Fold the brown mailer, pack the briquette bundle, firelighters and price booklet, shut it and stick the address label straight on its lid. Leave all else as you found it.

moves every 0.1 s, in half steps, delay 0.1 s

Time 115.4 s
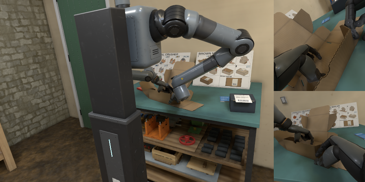C518 R545610524455570556570489570008t516524625i524553623m506544574r487540566e606521447 L540615562501600500402501480033t515488623i526421625m506456573r487460565e430549549

R520496492i503531498m500500501
R523498487i503527498
R525500481i502522498
R526502473
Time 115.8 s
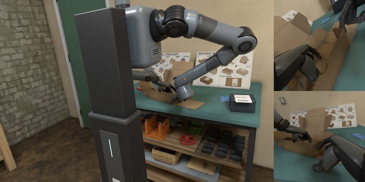C518 R549610522456570556571488570039t516510624i527587623m506544575r487540566e607518444 L540615562501600500402501480033t515487623i527420625m506456573r487460565e430549549

R533498470498498500500i500504500
R562472487487492503500i500498501e519422479
R594442510476488509500i499494502
R607434533479498510500i499491502
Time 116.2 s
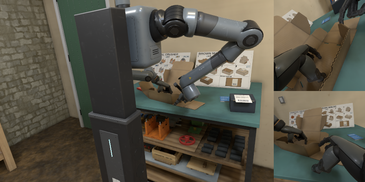C518 R557607516454572552569491572044t516510624i528597623m506544575r487540566e609509438 L540615562501600500402501480033t515487623i527419625m506456573r487460565e430549549

R604444549491508506500i499489502
R602468569496510507500i499491501
R602492585498506510500
R601506593496502511500e506496567 L493526496
